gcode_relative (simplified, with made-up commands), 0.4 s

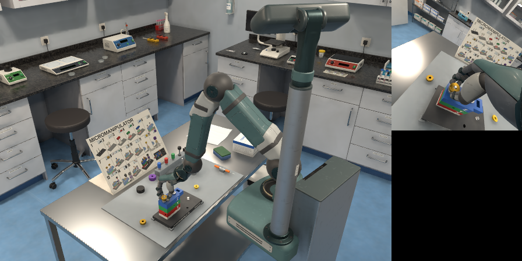R 501 180 135, -1 21 -98, 100 6 0, 16, tips 9 32 123, 26 60 125, 7 65 125. Base. Camera -471 875 1125, 65 -58 -49, -67 -74 0

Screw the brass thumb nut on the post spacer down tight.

G91 G1 X-0.8 Y-1.1 Z-0.3 A7.7 B0.6 C-9.6 S1.2
M100 (thumb) 1.4 0.1 0.0
M100 (index) -0.3 -1.2 -0.6
M100 (middle) 0.2 -0.9 -0.5
